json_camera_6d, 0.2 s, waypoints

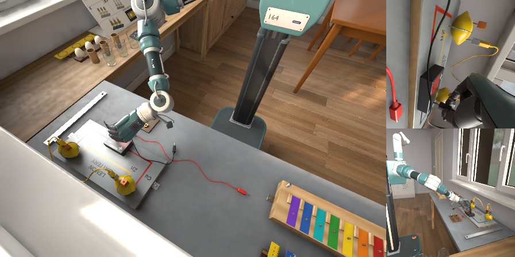R -293 15 657, -88 5 48, -24 81 -54, 2, tips 16 33 124, 16 55 125, 6 45 63, -10 43 56, -22 42 50. Base. Camera 636, 1 -56 -83
{"arm": {"position": [-0.293, 0.015, 0.657], "rotation": [0.417, 0.585, 0.696, -0.242, 0.809, -0.535], "gripper": 0.002, "thumb": [0.016, 0.033, 0.124], "index": [0.016, 0.055, 0.125], "middle": [0.006, 0.045, 0.063], "ring": [-0.010, 0.043, 0.056], "little": [-0.022, 0.042, 0.050]}, "base": [0.000, 0.000, 0.000]}

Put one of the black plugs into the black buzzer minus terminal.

{"arm": {"position": [-0.293, 0.019, 0.663], "rotation": [0.422, 0.589, 0.690, -0.241, 0.806, -0.540], "gripper": 0.000, "thumb": [0.017, 0.043, 0.121], "index": [0.017, 0.046, 0.122], "middle": [0.006, 0.045, 0.064], "ring": [-0.010, 0.043, 0.056], "little": [-0.022, 0.042, 0.050]}, "base": [0.000, 0.000, 0.000]}
